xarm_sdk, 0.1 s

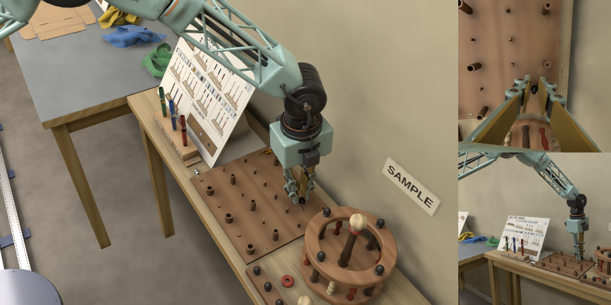R 943 -395 41, 11 -2 -99, 98 -16 11, 17. Camera 453 -895 869, 35 61 -71, 87 -49 0
arm.set_servo_cartesian([942.9, -395.2, 40.9, 173.5, 0.1, 80.6])
arm.set_gripper_position(80)

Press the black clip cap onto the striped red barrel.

arm.set_servo_cartesian([938.6, -395.0, 79.9, 174.8, -3.0, 81.6])
arm.set_gripper_position(0)
